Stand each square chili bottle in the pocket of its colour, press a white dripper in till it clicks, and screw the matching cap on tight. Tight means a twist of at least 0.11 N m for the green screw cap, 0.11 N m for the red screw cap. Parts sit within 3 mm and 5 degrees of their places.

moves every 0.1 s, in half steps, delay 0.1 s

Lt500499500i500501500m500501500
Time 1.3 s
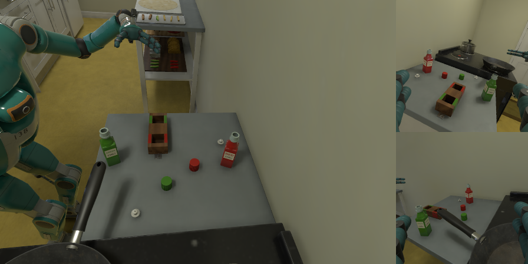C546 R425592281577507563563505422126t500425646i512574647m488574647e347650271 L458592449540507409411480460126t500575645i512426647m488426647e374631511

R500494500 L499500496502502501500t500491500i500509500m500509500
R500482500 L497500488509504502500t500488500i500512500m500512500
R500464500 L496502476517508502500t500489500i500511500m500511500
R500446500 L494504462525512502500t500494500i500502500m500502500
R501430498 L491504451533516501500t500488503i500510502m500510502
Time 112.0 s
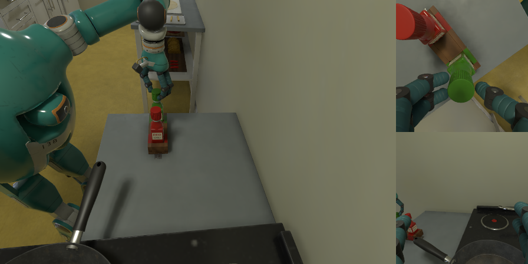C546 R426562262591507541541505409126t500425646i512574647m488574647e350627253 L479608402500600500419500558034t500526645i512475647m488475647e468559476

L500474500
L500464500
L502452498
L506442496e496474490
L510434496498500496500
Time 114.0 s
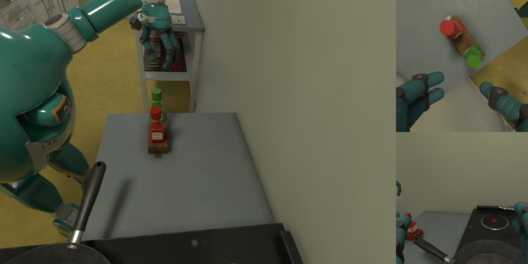C546 R426561262591507541541505409126t500425646i512574647m488574647e350627253 L484578401508600497419508558045t500531645i512470647m488470647e467549471

done
